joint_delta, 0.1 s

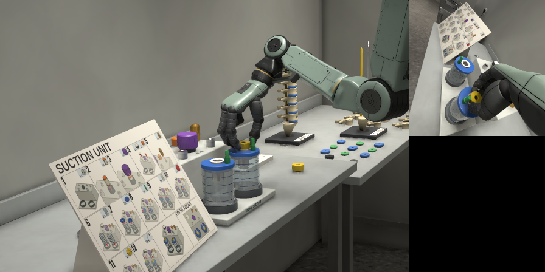R joints 30 6 107 36 -98 -63, 510 -98 160, 1 1 -100, 73 68 2, 25, tips 20 32 148, 32 76 149, 8 77 148, -13 52 67. Torso joints 779. Base. Camera -26 1564 568, 35 -91 -22, -93 -35 -4

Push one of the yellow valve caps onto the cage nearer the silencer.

R499503497495494503485t504542483i496480493m499482493r500499500 T499 B500500500
